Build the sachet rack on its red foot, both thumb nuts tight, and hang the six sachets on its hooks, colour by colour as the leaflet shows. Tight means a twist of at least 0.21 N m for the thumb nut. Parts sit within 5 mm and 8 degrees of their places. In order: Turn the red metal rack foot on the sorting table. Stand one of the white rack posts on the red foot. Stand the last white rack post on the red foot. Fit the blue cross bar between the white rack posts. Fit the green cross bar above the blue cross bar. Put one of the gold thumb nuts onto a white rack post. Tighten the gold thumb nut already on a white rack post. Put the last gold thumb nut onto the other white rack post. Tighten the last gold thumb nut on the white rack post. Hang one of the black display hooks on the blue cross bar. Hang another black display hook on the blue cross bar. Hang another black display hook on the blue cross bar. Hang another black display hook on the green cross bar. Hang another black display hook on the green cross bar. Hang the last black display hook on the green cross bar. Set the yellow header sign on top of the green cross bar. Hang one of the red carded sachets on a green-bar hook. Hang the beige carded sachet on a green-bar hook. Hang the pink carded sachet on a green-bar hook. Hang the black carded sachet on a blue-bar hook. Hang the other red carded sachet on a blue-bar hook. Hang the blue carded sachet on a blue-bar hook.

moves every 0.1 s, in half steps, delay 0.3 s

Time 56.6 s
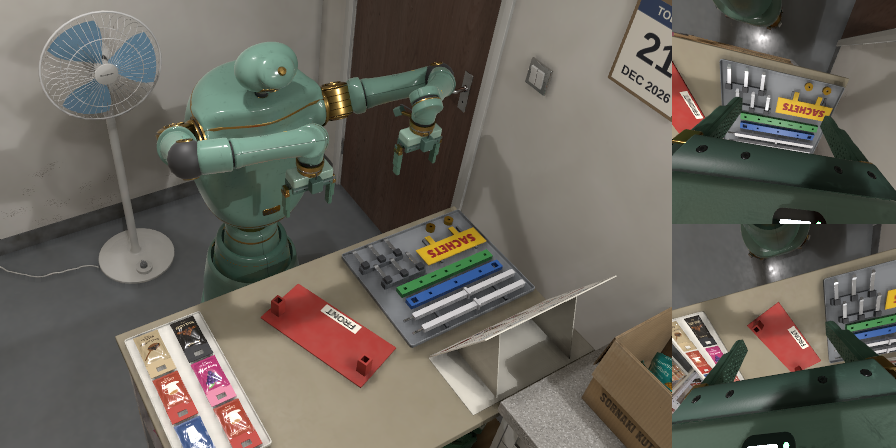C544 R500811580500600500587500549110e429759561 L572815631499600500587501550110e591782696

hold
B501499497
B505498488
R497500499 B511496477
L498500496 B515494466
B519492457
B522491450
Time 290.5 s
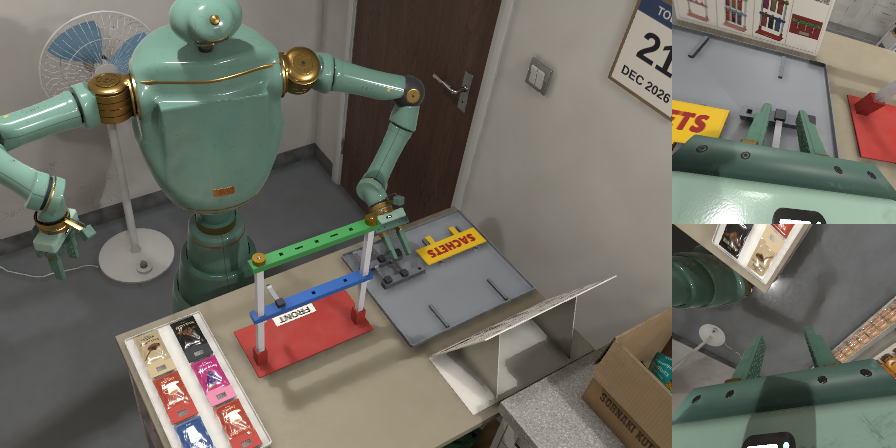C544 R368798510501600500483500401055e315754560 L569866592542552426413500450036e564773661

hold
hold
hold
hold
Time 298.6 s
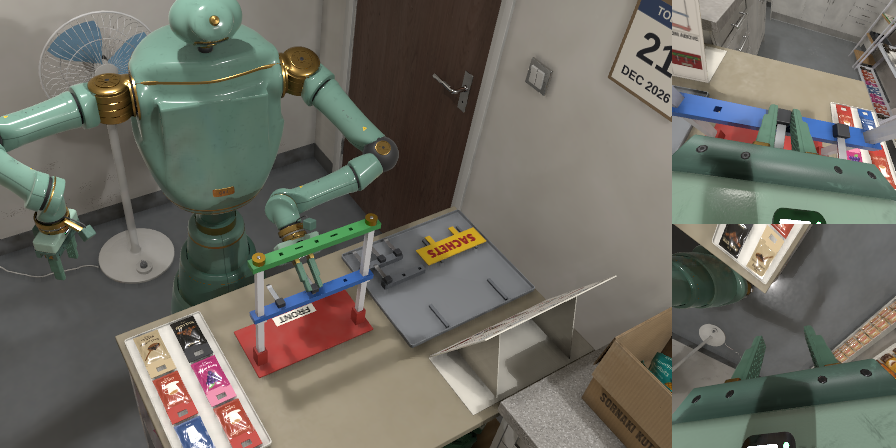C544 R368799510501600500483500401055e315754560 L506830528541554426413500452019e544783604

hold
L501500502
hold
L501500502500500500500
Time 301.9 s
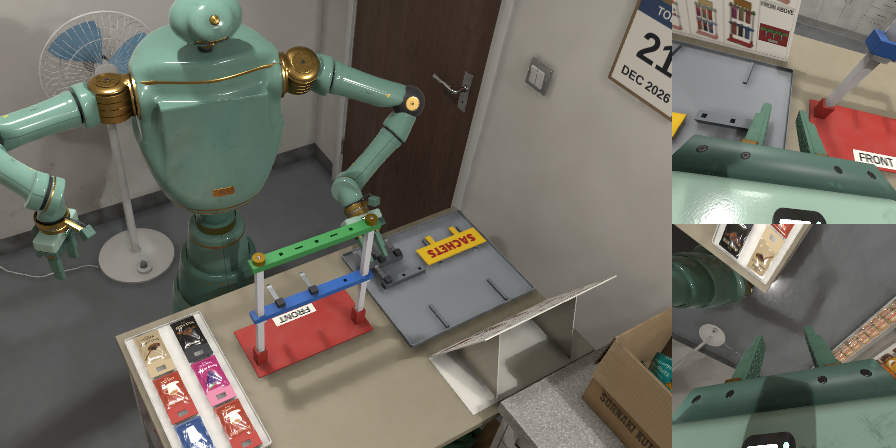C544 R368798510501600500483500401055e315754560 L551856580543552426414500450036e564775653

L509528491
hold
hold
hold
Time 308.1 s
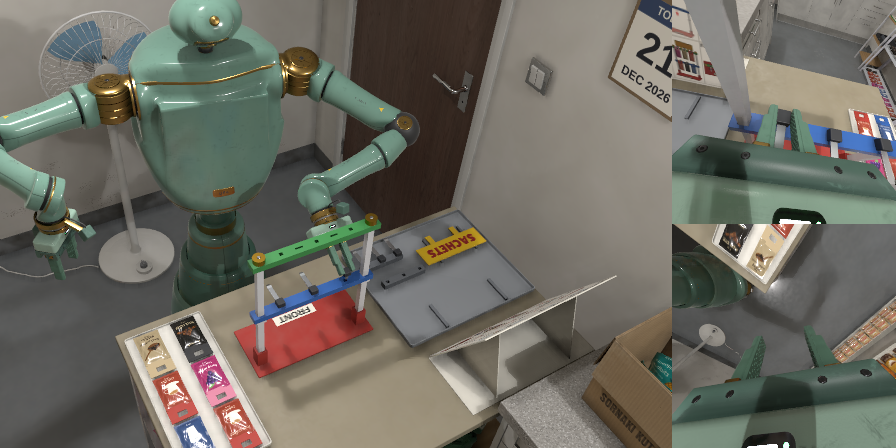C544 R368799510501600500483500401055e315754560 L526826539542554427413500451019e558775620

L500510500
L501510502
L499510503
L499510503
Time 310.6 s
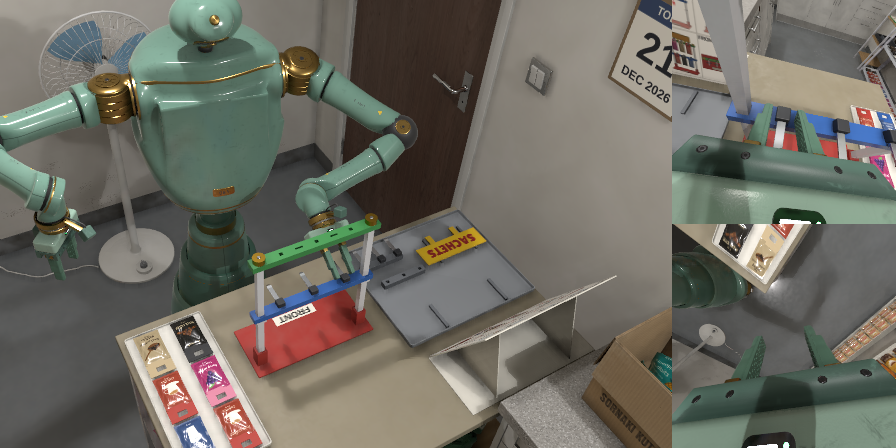C544 R368799510501600500483500401055e315753560 L524830541541553426413500451032e557777621

L503484565518498509500
L534506574533498517500
L556532582545500523500
L560552586549500527500
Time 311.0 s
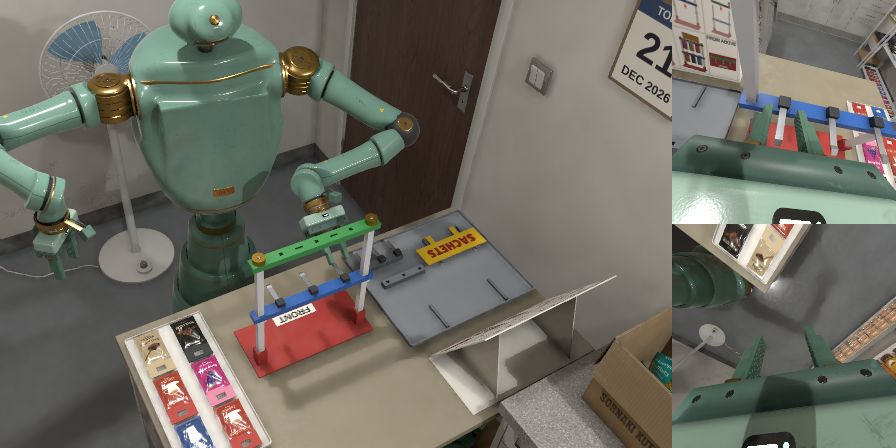C544 R368799510501600500483500401055e315753560 L520824550541555427413500451032e558777624

L557566588550498529500
L549574585547498528500
L542584582545500524500
L538588577543500524500
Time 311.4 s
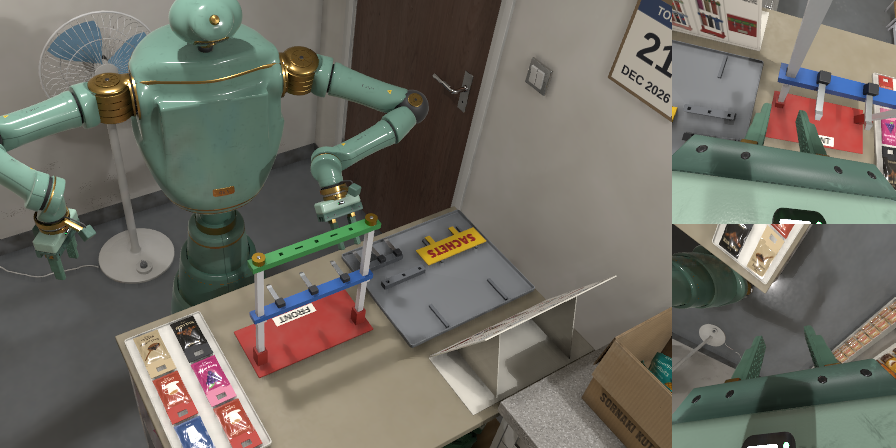C544 R368798510501600500483500401055e315753560 L529830567531579446413501451036e565768641

L533590568540498523500
L528588557534498519500
L519584544528500515500e497514481
L512572530519500511500
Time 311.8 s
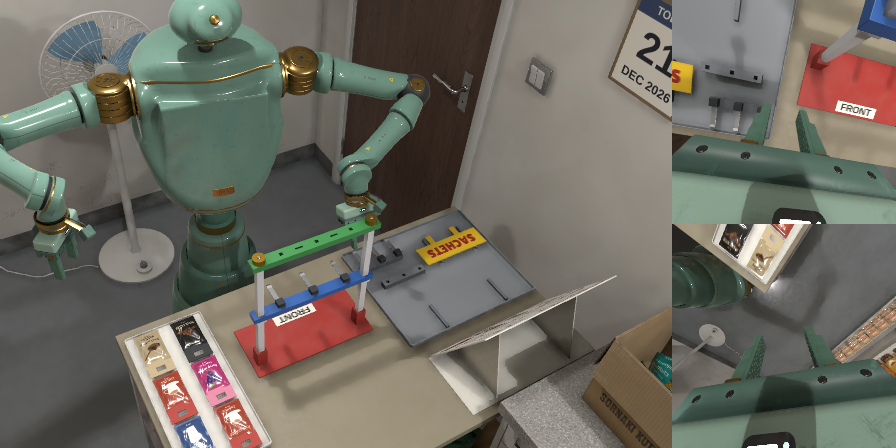C544 R368798510501600500483500401055e315753560 L538847584514596475413500450036e566766653

L507556514509500505500
L503542505
L500524500
hold
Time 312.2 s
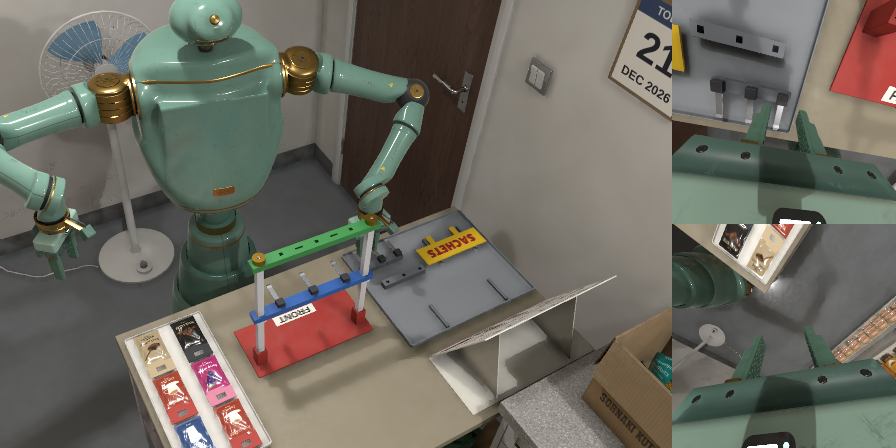C544 R368798510501600500483500401055e315753560 L542863593503600494414500450036e566769650

hold
hold
L500508500
L499516498
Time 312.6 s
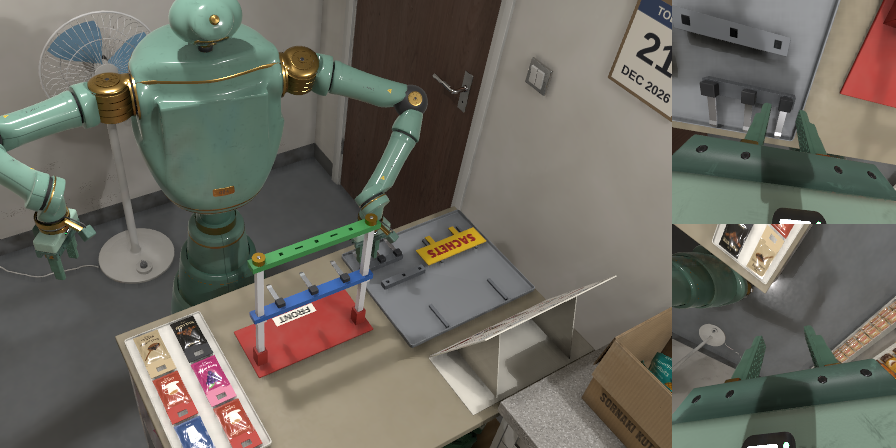C544 R368798510501600500483500401055e315753560 L543870594502600496414500450036e565772648

L499520498
L499518498
L499518498
L500518500
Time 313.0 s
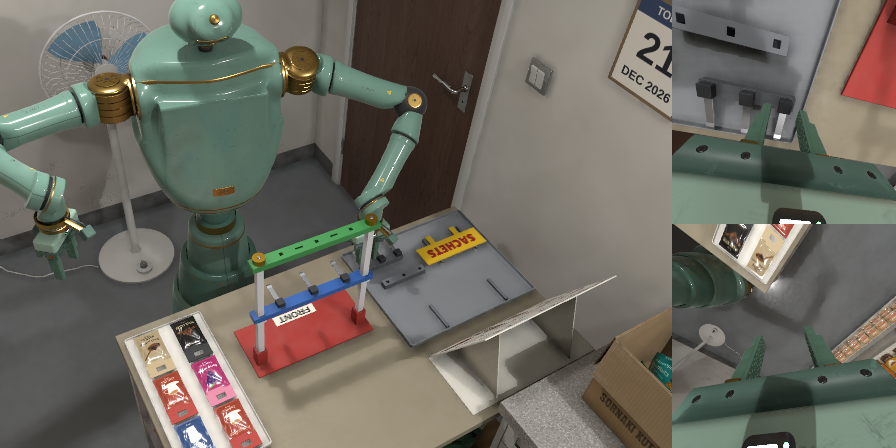C544 R368798510501600500483500401055e315753560 L543873594502600496414500449036e565773647

L500518500
L500514500
hold
hold
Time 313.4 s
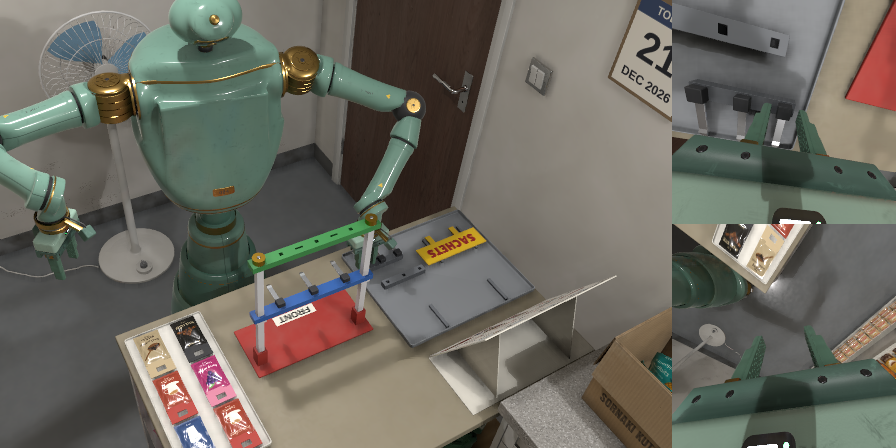C544 R368798510501600500483500401055e315753560 L543877593502600496414500450036e564775645

hold
L500500500500498500464
hold
hold
hold
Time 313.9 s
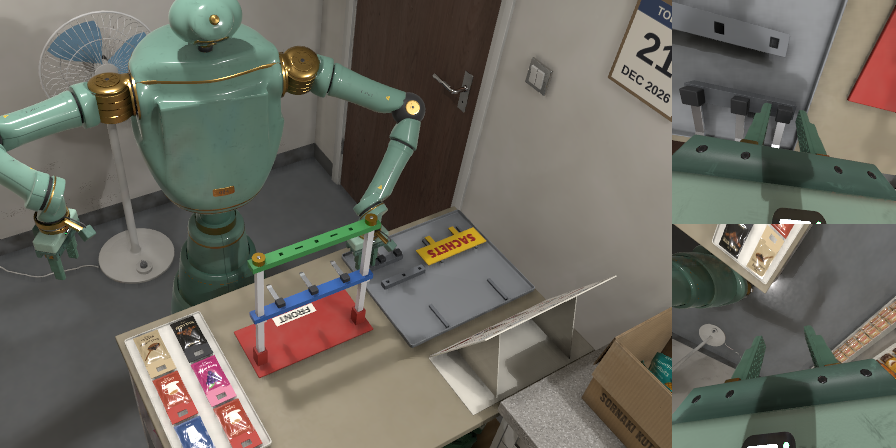C544 R368798510501600500483500401055e315753560 L543878593503600496414500450036e564776644

L501492502
L501480502
L500468500
L500458500
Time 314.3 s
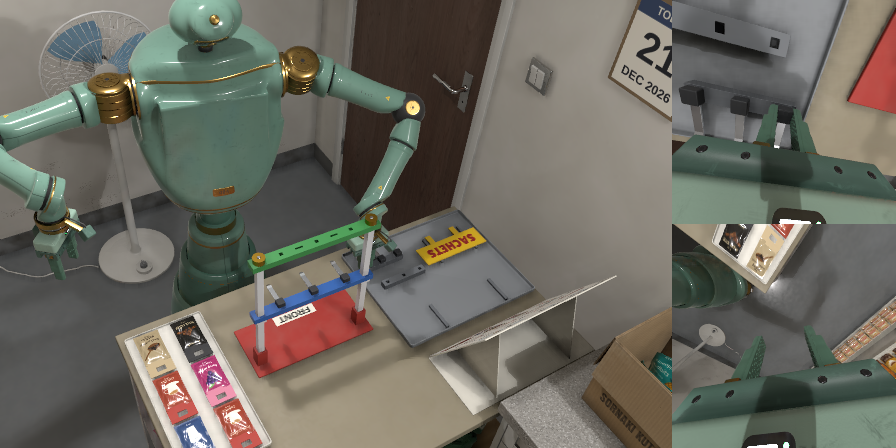C544 R368798510501600500483500401055e315753560 L543878593503600496414500449019e564776644

L500454500
L501456502
L501468502
L500484500
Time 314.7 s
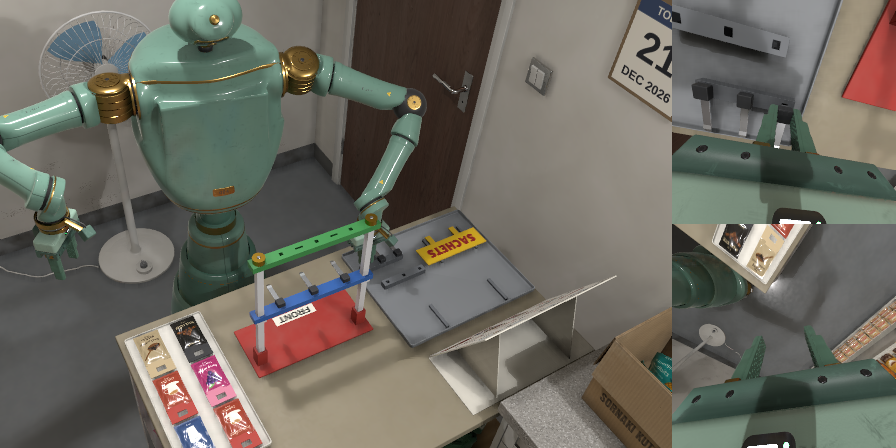C544 R368798510501600500483500401055e315753560 L543872593503600496414500449019e565773647

hold
hold
hold
L487488502
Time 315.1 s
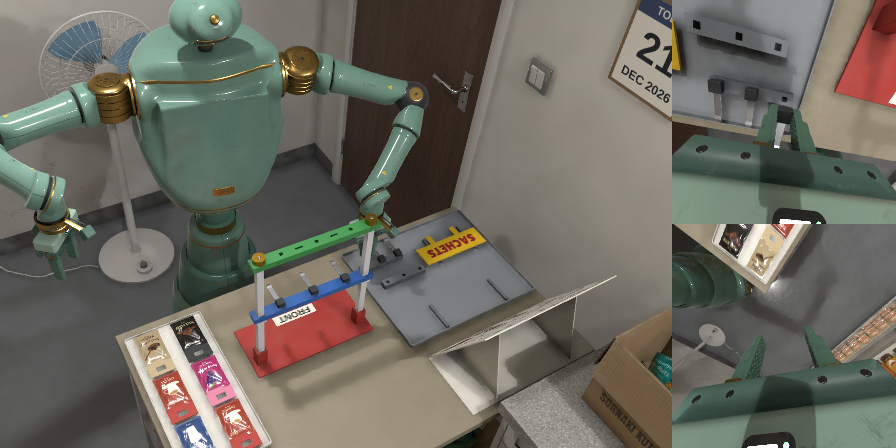C544 R368798510501600500483500401055e315753560 L543866593503600496414500449019e565770649

L473474500
L452452497
L435436494501502502500
L421422490
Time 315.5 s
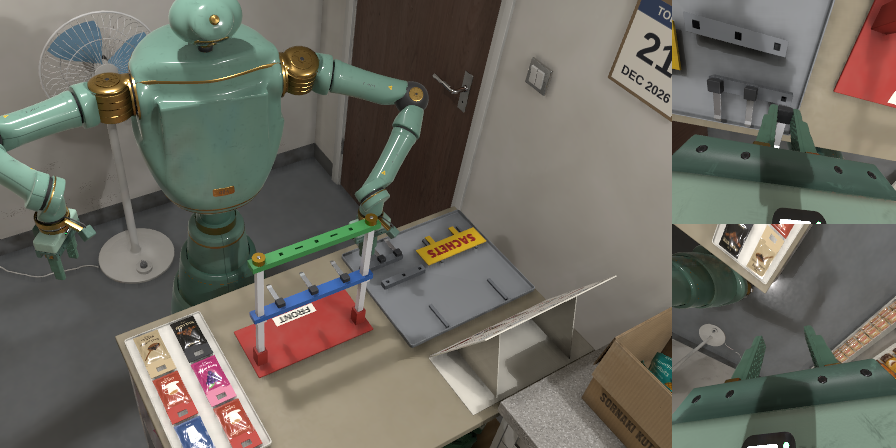C544 R368798510501600500483500401055e315753560 L542865593502600496414500449019e566770649

L415414481503500501500e499482452
L419412471e496474433
L422410460
L427410451
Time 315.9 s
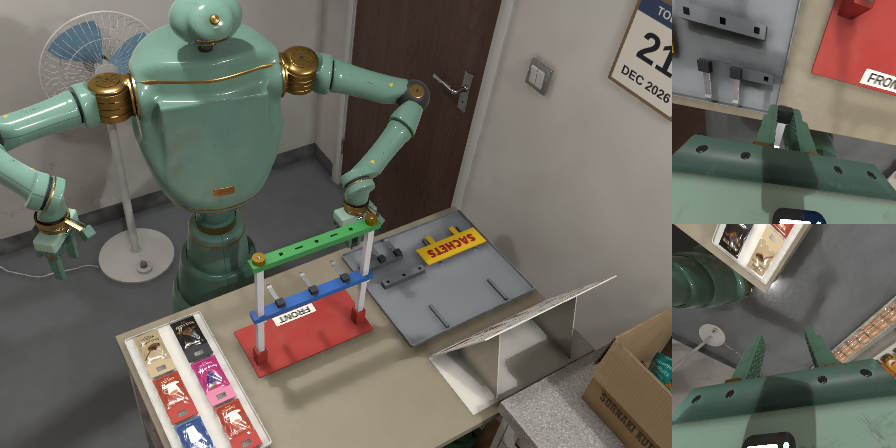C544 R368798510501600500483500401055e315753560 L529852592502600496414499449019e566767647

L431410445503502501500
L435410440
L438410437
L441410433
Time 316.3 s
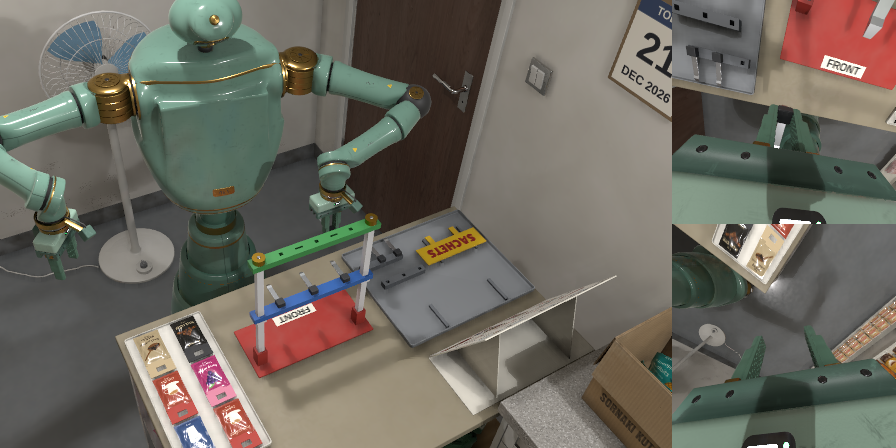C544 R368798510501600500483500401055e315753560 L513834584502600497414500449019e564761632

L442412432501500502500
L445414429
L448414425
L453416418500502500500
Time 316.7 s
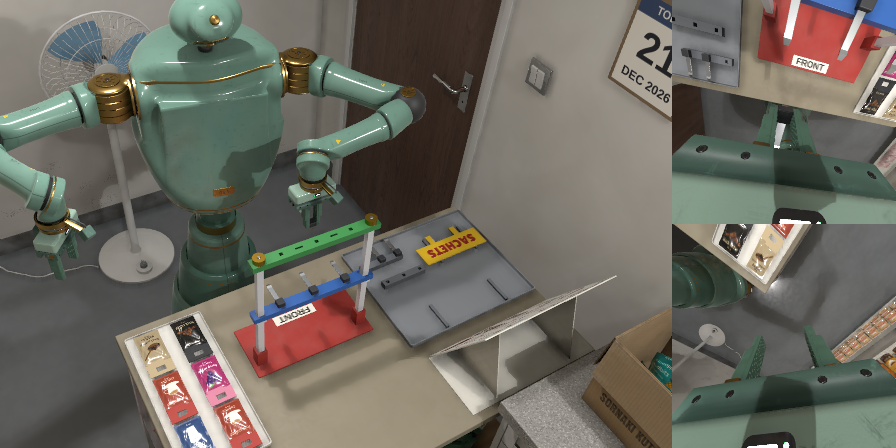C544 R368799510501600500483500401055e315753560 L500815570502600498414500450019e557750613

L458418414
L465422410
L472424407498500501500
L479432408
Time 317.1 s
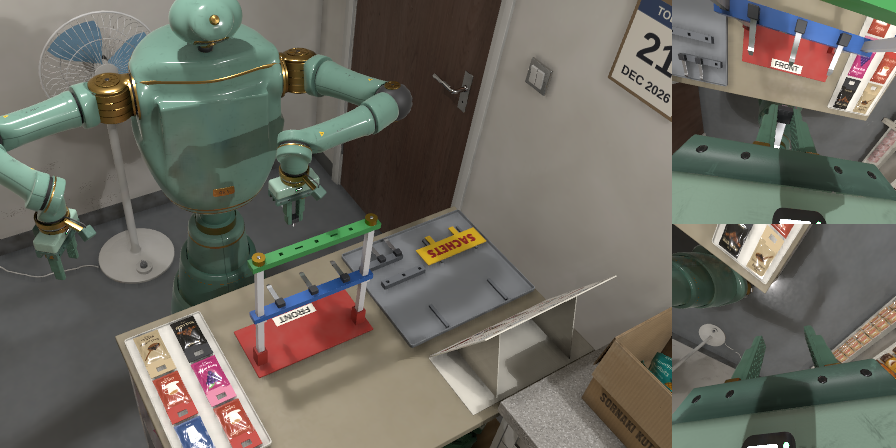C544 R368798510501600500483500401055e315753560 L490797554501600499413500450019e545739600

L485442410498500501500
L495470422
L509498436
L516518452
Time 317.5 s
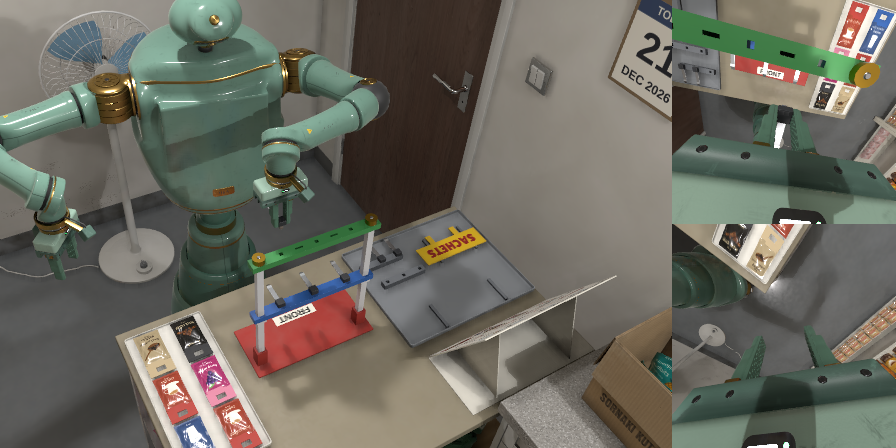C544 R368798510501600500483500401055e315753560 L484783537501600500413500450019e529731589

L517524467
L513516485
L507508496500500500500
hold
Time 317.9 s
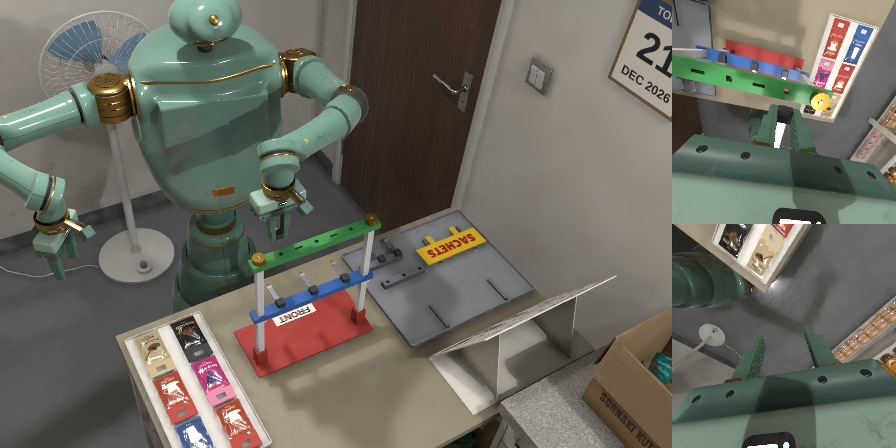C544 R368799510501600500483500401055e315753560 L484779520500600500413500450019e519733583

hold
hold
hold
L500500500499500498500
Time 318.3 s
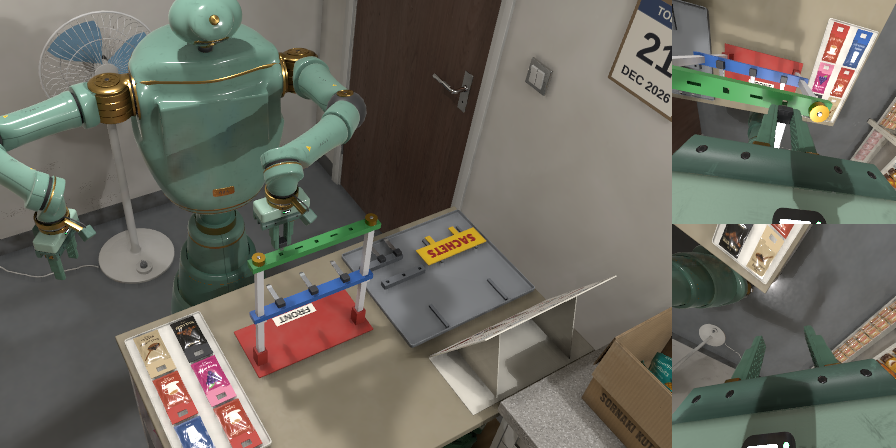C544 R368799510501600500483500401055e315753560 L486781518500600499413500450019e518735582

L501504497496500497500
L501508497495500498500
L501510497
L500510500497500499500
L500510500
L501510502
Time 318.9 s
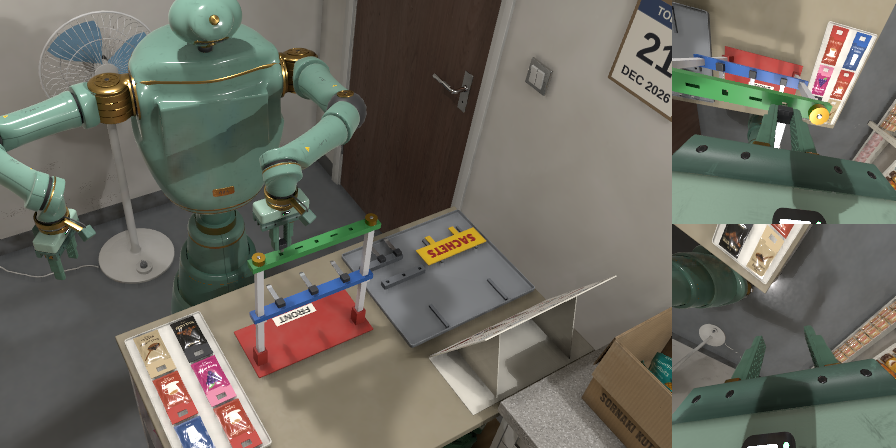C544 R368799510501600500483500401055e315753560 L486782518501600498413500450019e518735582

L501510502
L501510502
L500510500
L500510500
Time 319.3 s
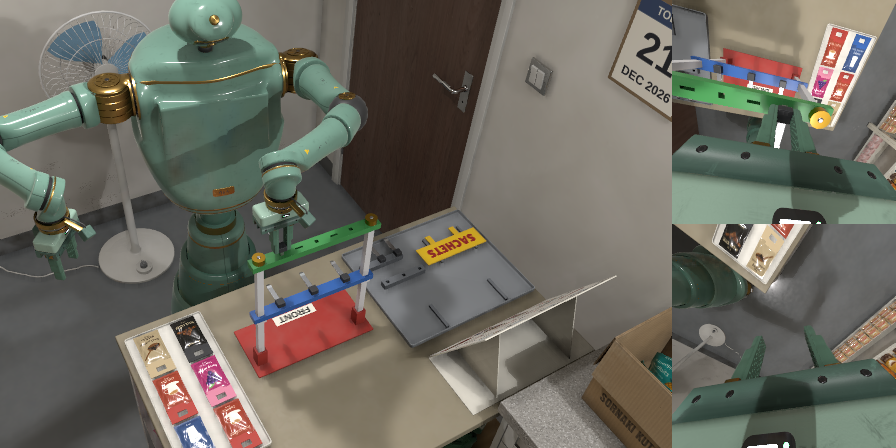C544 R368799510501600500483500401055e315753560 L486784517502600496413500451019e519737582

L500510500
L501510502
L501508502
L500506500
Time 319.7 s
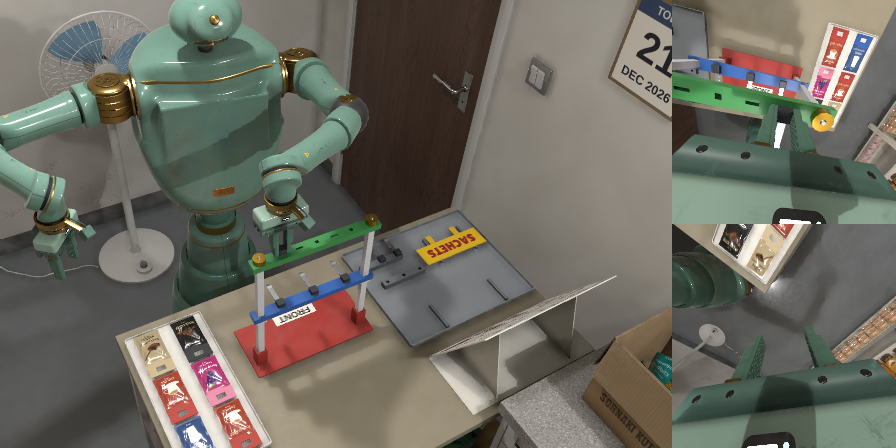C544 R368799510501600500483500401055e315753560 L486787517502600496413500451019e519738582

L500506500
hold
L500500500
hold
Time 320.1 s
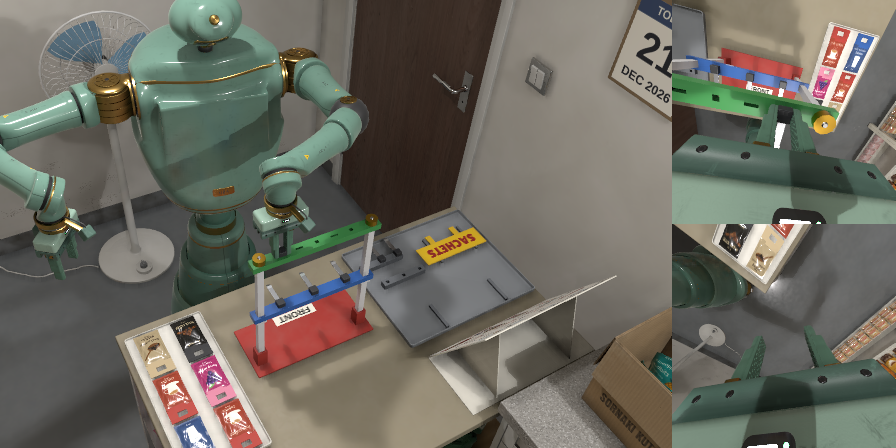C544 R368798510501600500483500401055e315753560 L486788517502600496413500451019e520739582

hold
hold
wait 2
L500500500500500500514
L501500502500500500513
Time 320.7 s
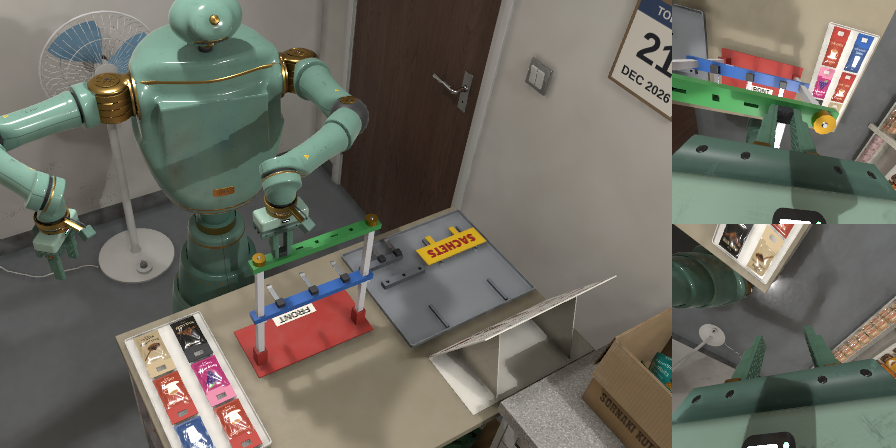C544 R368798510501600500483500401055e315753560 L486788517502600496413500451019e520739582

hold
hold
L500494500
L498480501
L499464503
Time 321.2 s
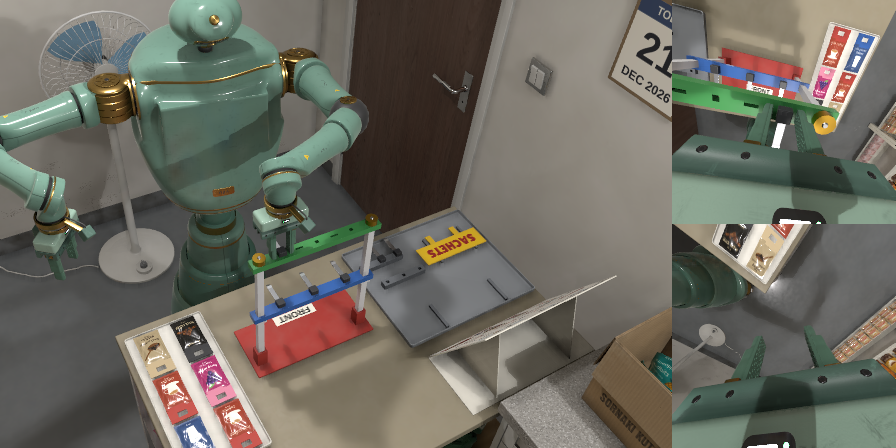C544 R368799510501600500483500401055e315753560 L486788517502600497413500451032e520739582

L502450508
L514448520500500500504
L540462549
L563482574
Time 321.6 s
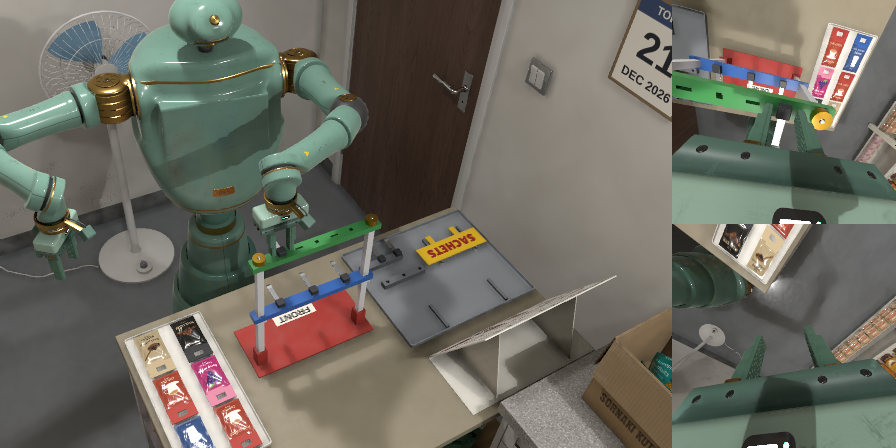C544 R368799509501600500483500401055e315753560 L486784517502600496413500451032e519737582

L579502588
L580520590
L574540588502498499500
L570554584
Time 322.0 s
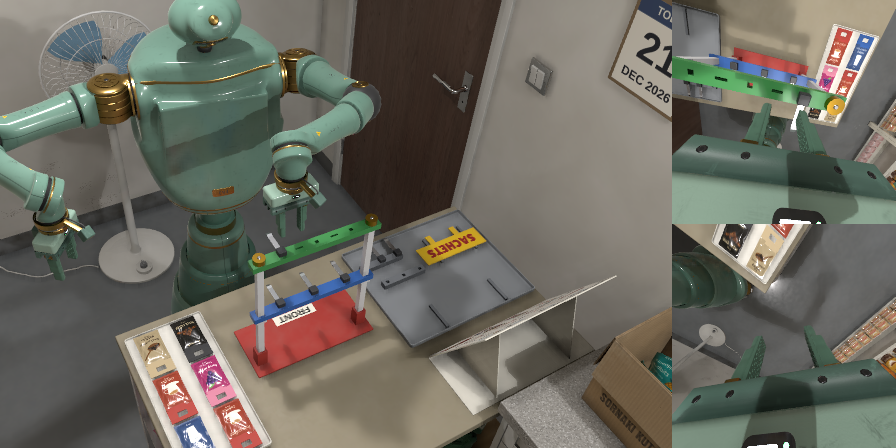C544 R367799509501600500483500401055e315753560 L493777526502600496413500451036e529732589

L569564582
L568570580
L567574577
L563576574
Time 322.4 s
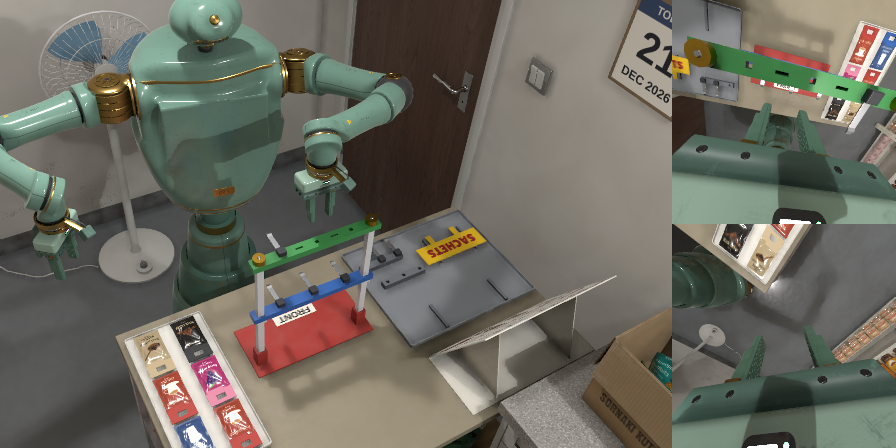C544 R368799510501600500483500401055e315753560 L508784544502600495414500450036e549736605

L562578572e541544589
L559580571500500500500e534542592
L559584571e524544591
L558586568e517538585
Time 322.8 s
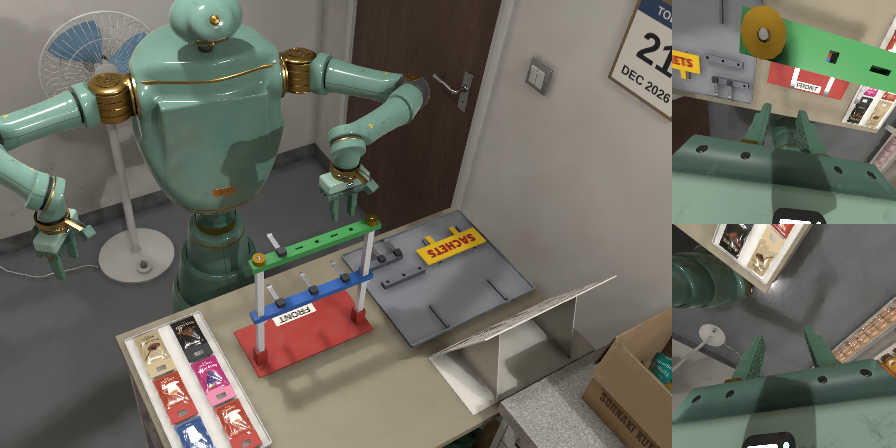C544 R368798510501600500483500401055e315753560 L522799561502600496414500450036e561747622

L556588564
L551592559
L550594556
L547596555
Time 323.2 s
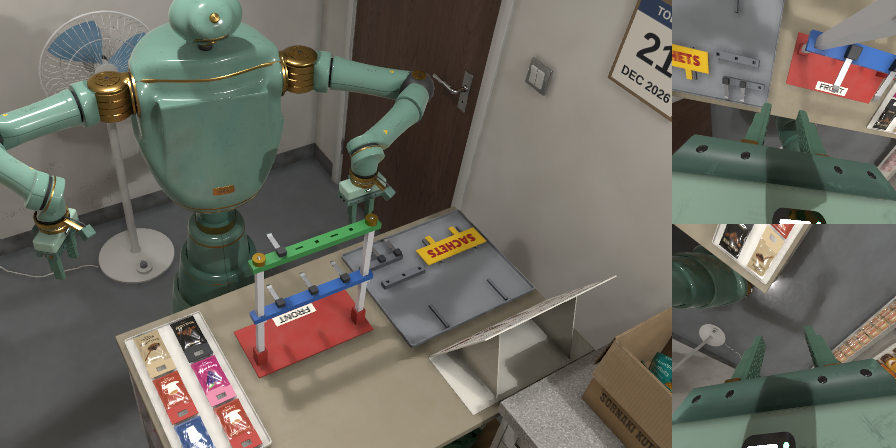C544 R368798510501600500483500401055e315753560 L534816576502600496414500450036e566756641

L544600554
L543602550
L541602547
L536596542
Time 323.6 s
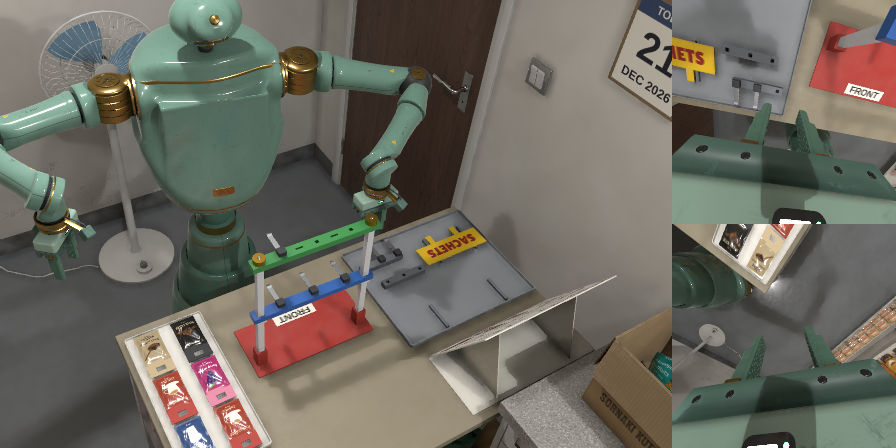C544 R368798510501600500483500401055e315753560 L544836588502600496413500450036e567761655

L527586532
L516570519
L508554507
L503536501
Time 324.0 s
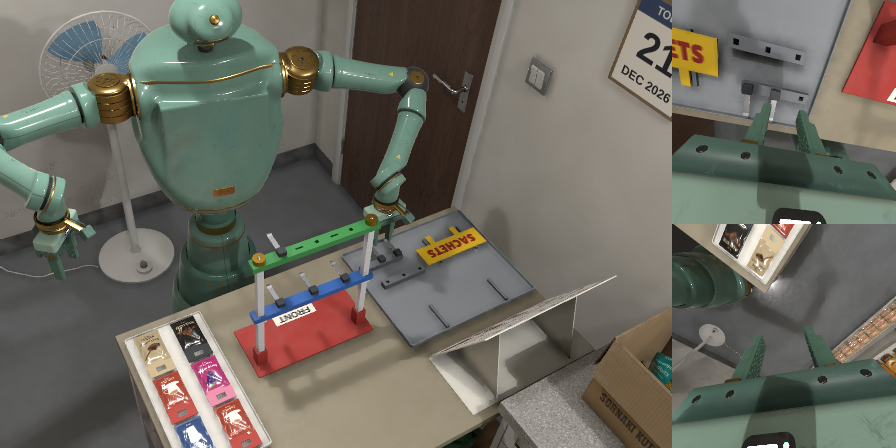C544 R368798510501600500483500401055e315753560 L553858598502600496413500450036e566765660

L499518498
hold
hold
L500506500500498500500
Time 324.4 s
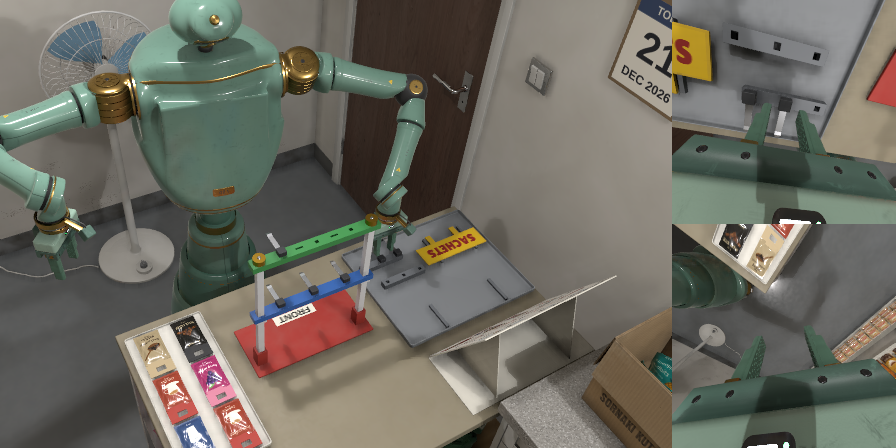C544 R368798510501600500483500401055e315753560 L555869601502600496413500450036e565770657

L500514500e500502491
L500518500500498500500e500502487
L500518500
L500518500
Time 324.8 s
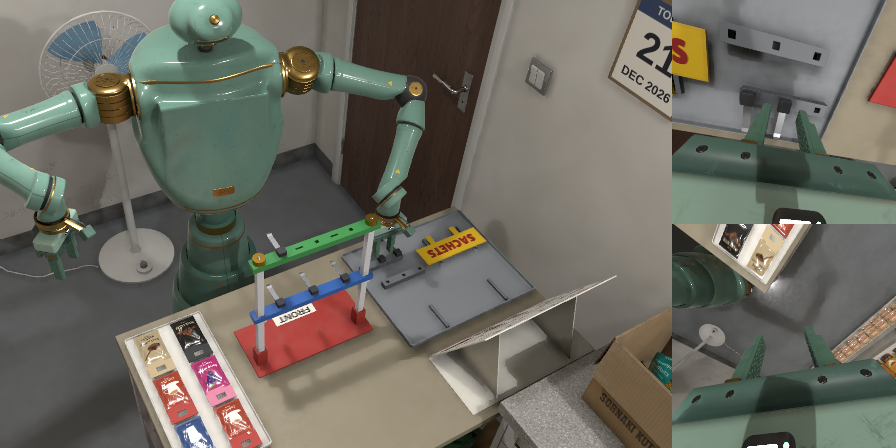C544 R368798510501600500483500401055e315753560 L555871600502600496414500449036e565770657

L500518500
L500516500
L500512500
L500506500
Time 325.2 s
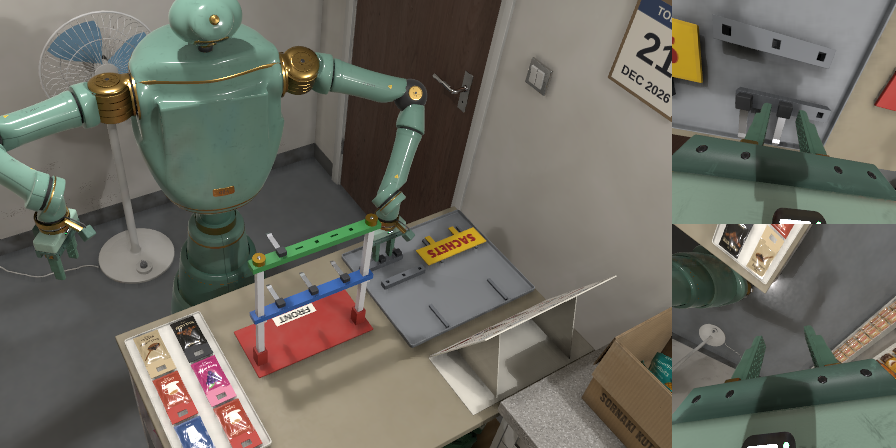C544 R368798510501600500483500401055e315753560 L555875601502600496414500449036e565771654

L498502501
hold
L500500500500500500464
L500498500
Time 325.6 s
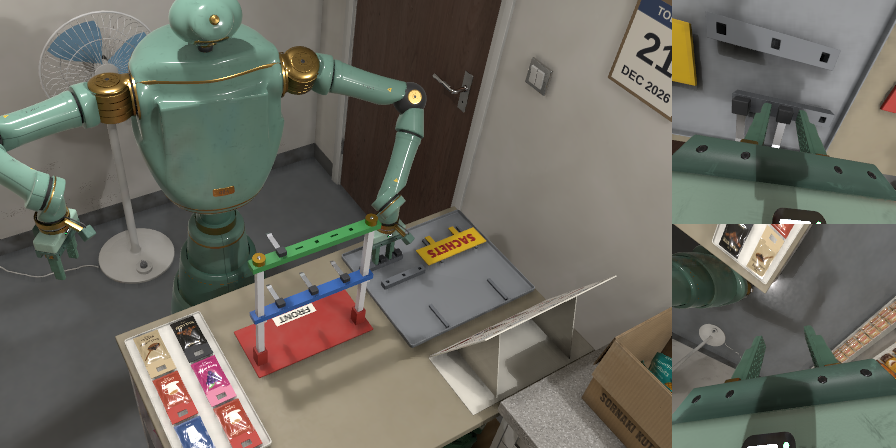C544 R368798510501600500483500401055e315753560 L555878600502600496414500449036e565773653

hold
hold
L500498500
L501488502
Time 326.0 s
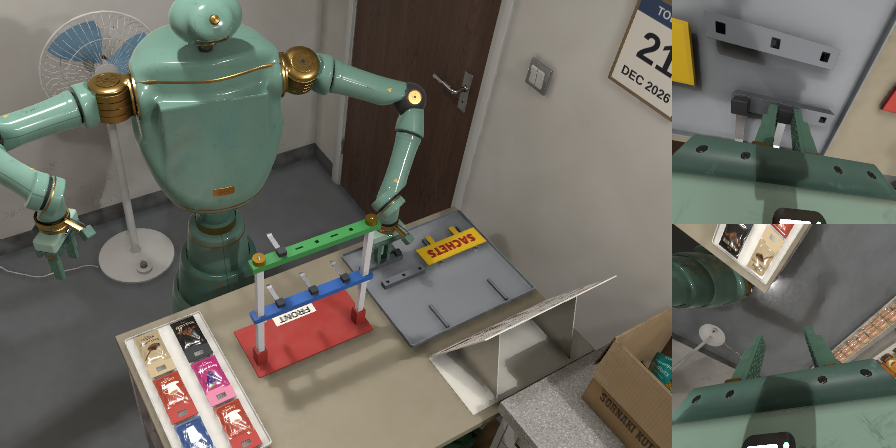C544 R368798510501600500483500401055e315753560 L555878600502600496414500449019e565773653

L501474502
L500462500
L500456500
L501454502
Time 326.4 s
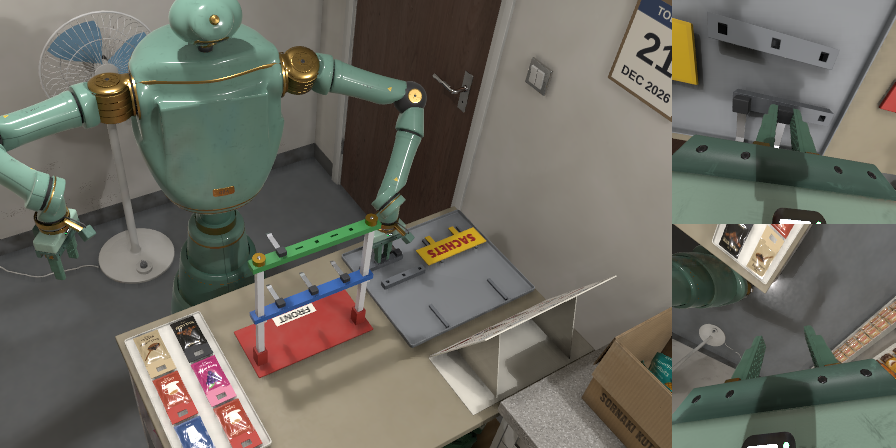C544 R368799510501600500483500401055e315753560 L555877600502600496414500449019e565772653

L501460502
L500476500
hold
hold
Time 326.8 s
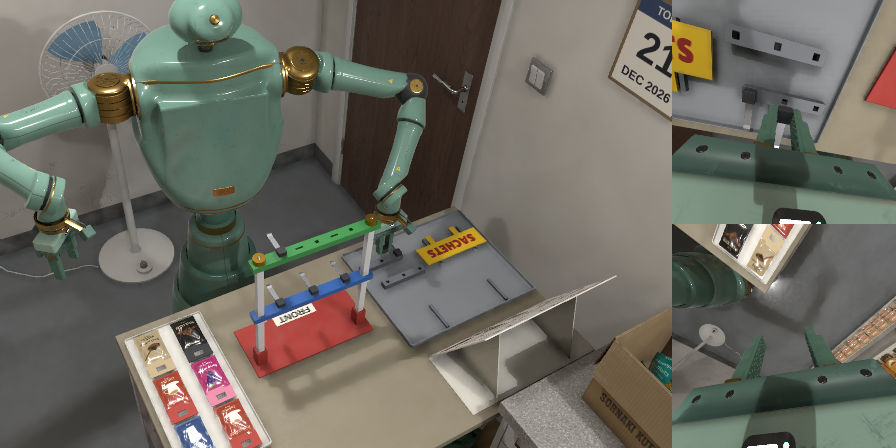C544 R368798510501600500483500401055e315753560 L555867601503600496414500449019e566768657

hold
hold
L493484495
L486466485
L475440472
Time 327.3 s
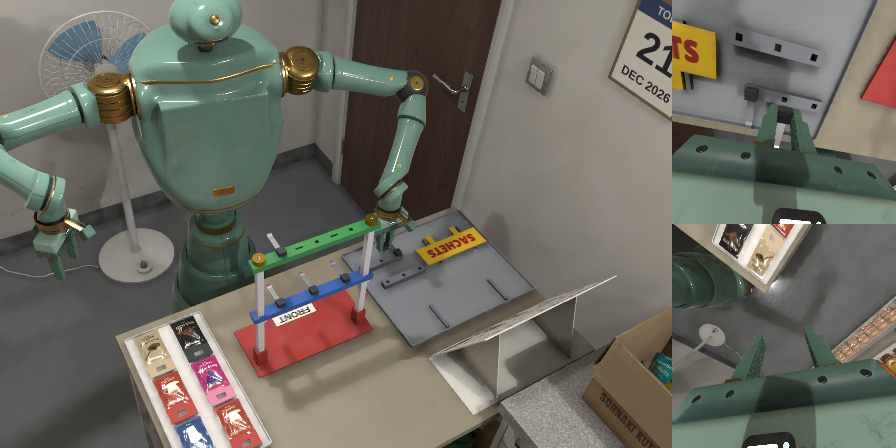C544 R368798510501600500483500401055e315753560 L555865600502600496414500449019e566767658

L467420460
L461406452
L457398448
L453396445503500501500
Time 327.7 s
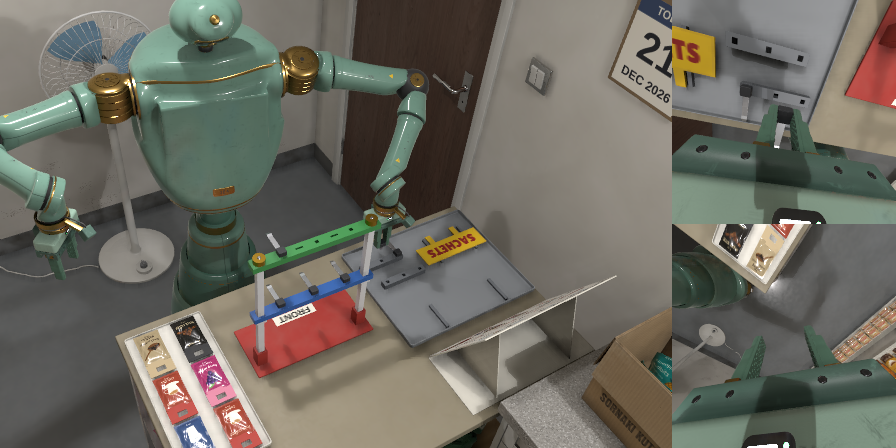C544 R368798510501600500483500401055e315753560 L551856596503600496414500449019e566766658

L449396442
L448400439e499472429
L446400435
L446402435
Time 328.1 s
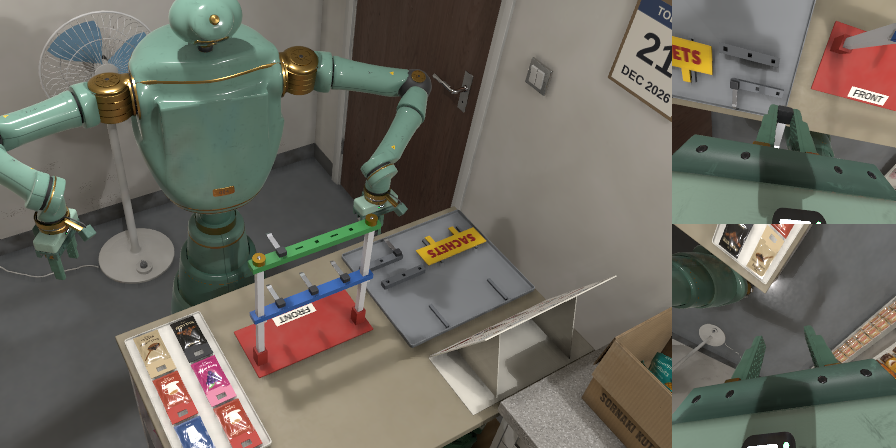C544 R368798510501600500483500401055e315753560 L543836585502600496414500449019e567762653

L444402436501502502500
L444406436
L443408434501500502500
L441408433503500501500
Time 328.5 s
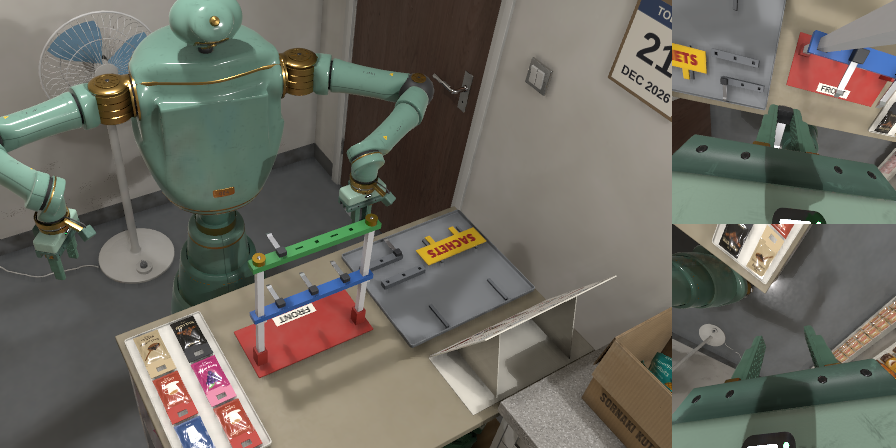C544 R368798510501600500483500401055e315754560 L532815571502600497414500449019e566756638

L440410432
L439414430
L438418428
L438428428500500500500
